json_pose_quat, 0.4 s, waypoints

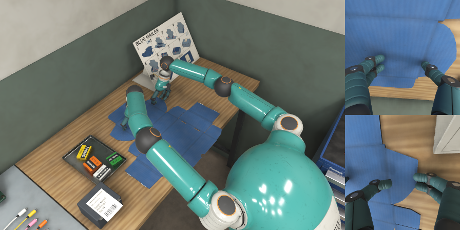R 727 -140 11, 9 21 -97, 10 -97 -21, 42, tips 0 -29 130, 12 28 131, -12 33 133. L 714 63 21, 26 -2 -97, -6 100 -4, 80, tips 0 50 145, 12 -46 147, -12 -48 147. Base. Camera -80 635 1053, 47 -52 -72, -74 -67 0
{"right": {"position": [0.727, -0.140, 0.011], "rotation": [0.105, -0.992, -0.045, -0.048], "gripper": 0.042, "thumb": [0.000, -0.029, 0.130], "index": [0.012, 0.028, 0.131], "middle": [-0.012, 0.033, 0.133]}, "left": {"position": [0.714, 0.063, 0.021], "rotation": [0.129, -0.033, 0.991, -0.015], "gripper": 0.080, "thumb": [0.000, 0.050, 0.145], "index": [0.012, -0.046, 0.147], "middle": [-0.012, -0.048, 0.147]}, "base": [0.000, 0.000, 0.000]}

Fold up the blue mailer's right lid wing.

{"right": {"position": [0.728, -0.128, 0.030], "rotation": [0.111, -0.986, -0.054, -0.114], "gripper": 0.028, "thumb": [0.000, -0.029, 0.129], "index": [0.012, 0.028, 0.130], "middle": [-0.012, 0.022, 0.129]}, "left": {"position": [0.714, 0.062, 0.007], "rotation": [0.127, -0.032, 0.991, -0.012], "gripper": 0.082, "thumb": [0.000, 0.047, 0.145], "index": [0.012, -0.055, 0.147]}}
